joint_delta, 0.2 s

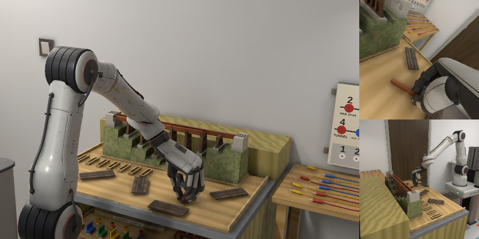R joints -4 10 115 -63 66 88, 574 -88 891, 0 0 -100, 26 -96 0, 3, tips 21 54 176, 34 78 178, 9 78 178, -14 57 91, -30 56 82. Torso joints 428. Base. Camera -714 -717 1597, 85 43 -30, 46 -89 3

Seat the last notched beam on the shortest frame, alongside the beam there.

R500500500500500500497t502519493i498490496m499491495r500500496l501501496 B500500500
